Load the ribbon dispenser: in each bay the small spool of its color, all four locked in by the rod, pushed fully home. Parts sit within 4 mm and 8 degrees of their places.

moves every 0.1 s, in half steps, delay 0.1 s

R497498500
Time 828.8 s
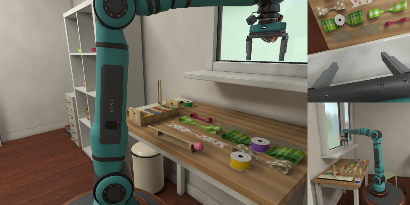C515 R602519447500600500439500580110

B499502500
B496507500
B493514500
B489522500
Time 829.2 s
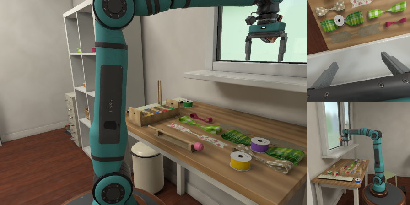C515 R601520448500600500439500580110

B485529500
B481536500
B478543500
B476549500
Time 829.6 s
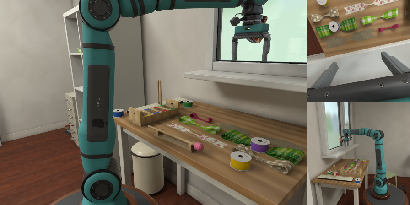C515 R588520454500600500439500580110

B473553500
B471557500
B469561500
B467565500
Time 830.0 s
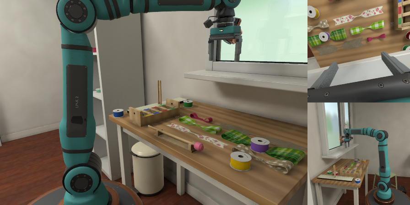C515 R566520465500600500439500580110

B466567500
B465568500
B466568500
B466568500
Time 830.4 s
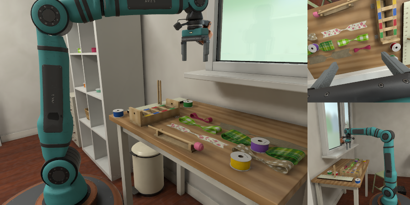C515 R538520478500600500439500580110

B466567500
B467565501
B468561501
B471557500
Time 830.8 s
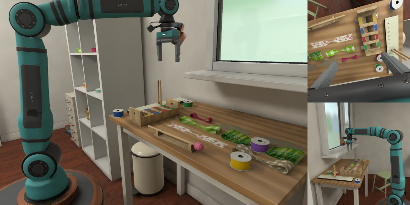C515 R511519491500600500439500579110

B473553500
B476549500
B478543500
B481536500
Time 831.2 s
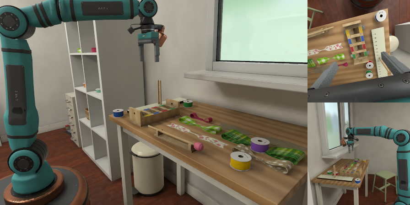C515 R490520502500600500439500579110

B485529500
B489523500
B492516500
hold
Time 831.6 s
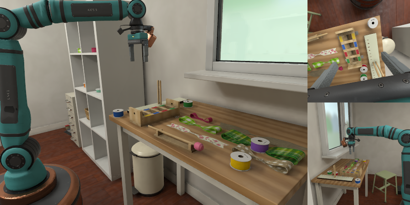C515 R478520507500600500439500579110

hold
hold
hold
hold
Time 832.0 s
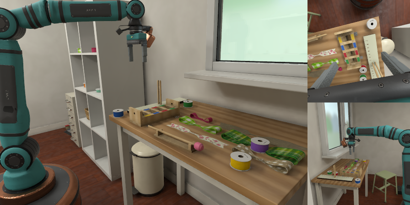C515 R477520508500600500439500579110

R496496501
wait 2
R517498513502506496468
R539504526507514492500
R568520545509522488500
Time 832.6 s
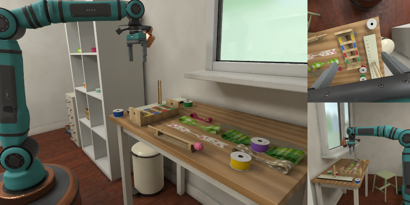C515 R478519508500600500440500580107

R585536554509526486500
R595550562508528484500
R596556563510528483500
R593560563509526481500
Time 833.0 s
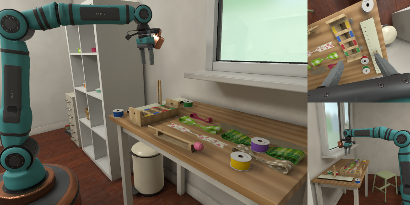C515 R492525517508600505452500588078

R592560561509526481500
R591564560506526481500
R593566559506528481500
R591568557506528481500
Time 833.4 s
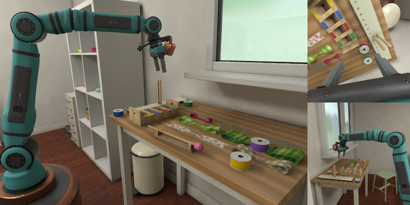C515 R507535526518598507465500594078

R590568558506528481500
R589570556505530479500
R587572555503530478500
R585574552501532477500
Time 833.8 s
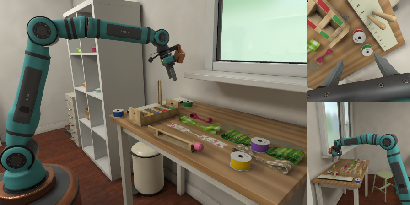C515 R526549537531595505485500599078

R581578550501532477500
R576582546499534476500
R567582537498534474500
R549570526498530477500
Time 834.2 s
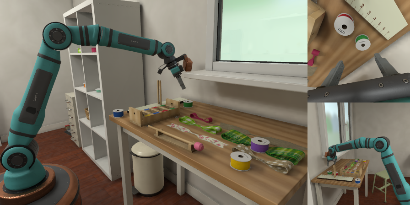C515 R541564546543590498505500600078

R531554515499526481500
R512530506499516488500
hold
hold
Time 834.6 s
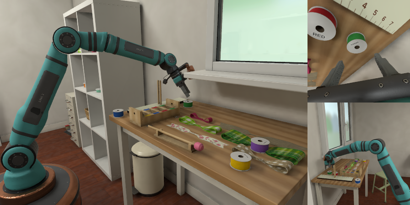C515 R549575549552584489521499598078

hold
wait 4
R496494501
hold
hold
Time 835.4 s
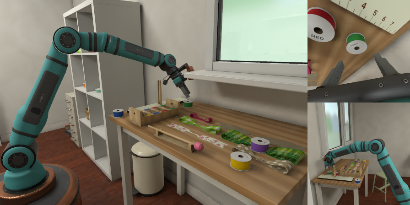C515 R549575549553584488522500598078

R497496500
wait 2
R499510498
R499524498
R500536500499500498500
R500538500
